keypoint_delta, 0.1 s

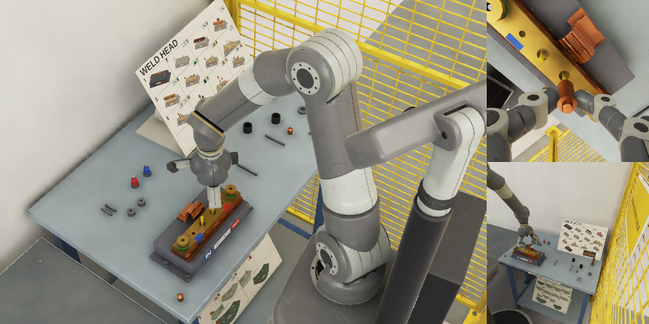R -74 1289 1018, -1 100 6, -17 -6 98, 12, tips 0 -20 175, 30 95 176, 0 15 177, -30 95 176. Camera 1446, 0 75 66, 100 0 0

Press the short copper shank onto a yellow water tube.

R500505500498499512502500489t500521490i500500500m500467483r500500500
